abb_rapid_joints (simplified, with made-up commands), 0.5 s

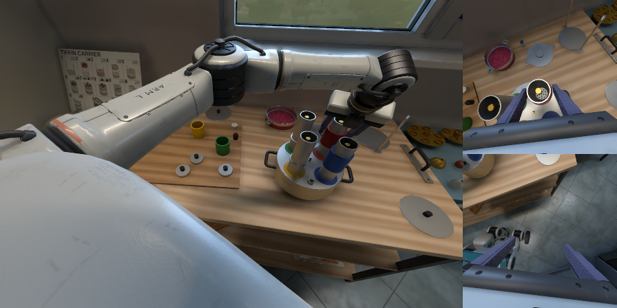R joints 18 108 8 132 -59 98 -138, 269 -349 305, 0 0 -100, 0 -100 0, 128. L joints 92 2 -93 57 -112 78 68, 665 25 188, 45 9 -89, 19 -98 -1, 68. Torso joints 370. Base. Head 36 49. Camera 133 46 556, 53 39 -75, 59 -81 0
T_ROB_R: MoveAbsJ [18.1,108.0,8.4,131.6,-59.0,97.6,-137.8], v10, fine, tool0;
T_ROB_R: g_MoveTo 128.0;
T_ROB_L: MoveAbsJ [92.1,2.3,-93.1,57.1,-111.9,78.2,68.5], v10, fine, tool0;
T_ROB_L: g_MoveTo 67.8;
Set_torso [369.8];
Set_base [0.0,0.0,0.0];
Set_head [36.1,48.7];

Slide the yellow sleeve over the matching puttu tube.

T_ROB_R: MoveAbsJ [17.9,108.0,8.4,131.6,-59.1,97.5,-137.8], v10, fine, tool0;
T_ROB_L: MoveAbsJ [97.8,2.0,-90.0,55.4,-108.4,83.3,65.0], v150, fine, tool0;
Set_head [36.0,48.7];
